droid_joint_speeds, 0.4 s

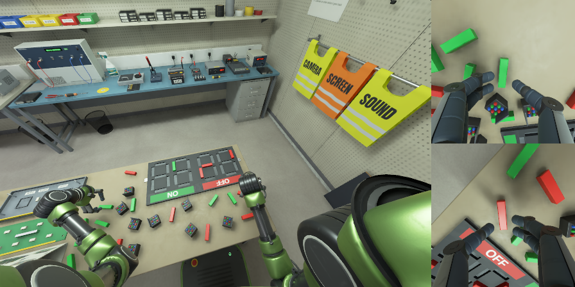R joints -5 -19 128 -23 -76 -144, 387 -233 850, 0 0 -100, -85 53 1, 30, tips 0 -24 146, 12 23 147, -12 23 147. L joints 46 12 95 33 -84 125, 465 535 849, 0 0 -100, 98 -20 0, 30, tips 0 24 145, 12 -23 146, -12 -23 146. Torso joints 624. Base. Camera 109 -13 1626, 64 -12 -76, -19 -98 0

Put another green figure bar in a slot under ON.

[0.00, 0.00, 0.00, 0.00, 0.00, 0.00, 0.77, 0.000, 0.000, 0.000, 0.000, 0.000, 0.000, 0.000, 0.000, 0.000, -0.01, -0.02, -0.19, -0.01, 0.16, -0.10, 0.79, 0.000, -0.003, 0.000, 0.000, 0.005, 0.000, 0.000, 0.005, 0.000, 0.000, 0.000, 0.000, 0.000]
